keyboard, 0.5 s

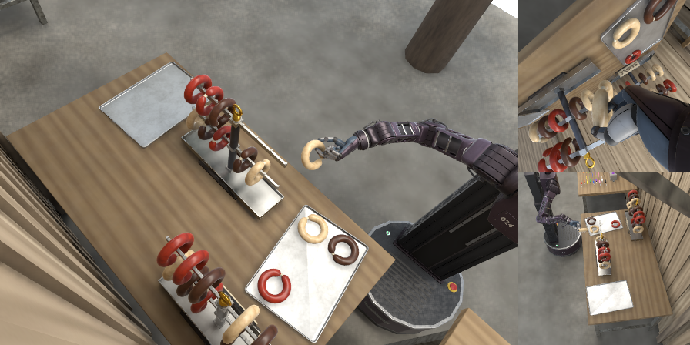R 313 949 668, -95 0 30, -27 48 -84, 10, tips 14 24 104, 13 55 105, 6 38 53, -8 36 47, -18 35 43. Base. Camera 1158, 10 86 50, 99 -12 0

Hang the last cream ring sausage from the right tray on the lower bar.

> a45 f19 s108 i12 q1 j17 x10
